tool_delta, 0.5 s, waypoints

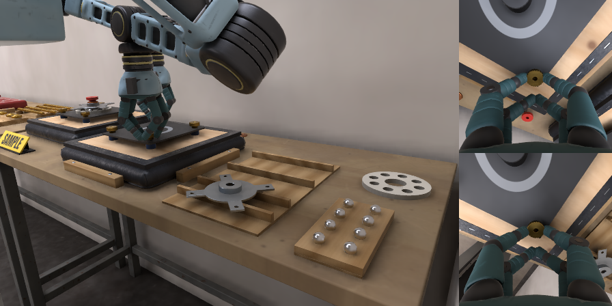R -186 167 692, 0 100 0, 99 0 -13, 17, tips 18 -16 131, 19 18 132, -19 5 127, -19 -5 127. L -208 168 932, 0 100 0, -100 0 7, 18, tips 19 16 131, 19 -18 131, -19 -5 126, -19 5 126. Base. Camera 255, -1 30 95, 100 3 0

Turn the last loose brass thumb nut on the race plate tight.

R504507500500500450508t500495500i500505500m500505500r500495500 L501507500500500448507t500505500i500496500m500495500r500505500 B500499500
